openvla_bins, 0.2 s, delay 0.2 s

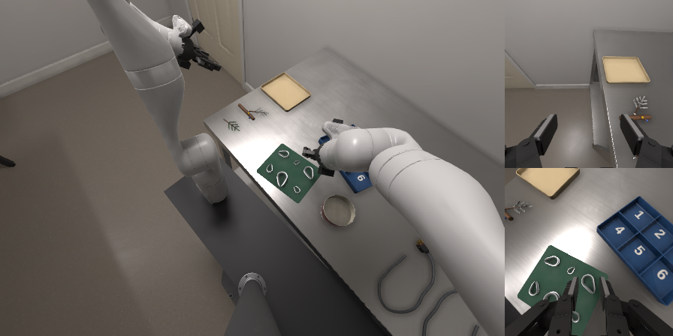R 210 -34 641, 6 -2 100, 97 22 -6, 31. L -153 -398 765, 62 -6 78, 59 70 -40, 85. Camera 685, 0 -43 -90

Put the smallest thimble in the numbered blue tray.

117 126 143 122 139 154 91 128 128 128 128 128 128 255
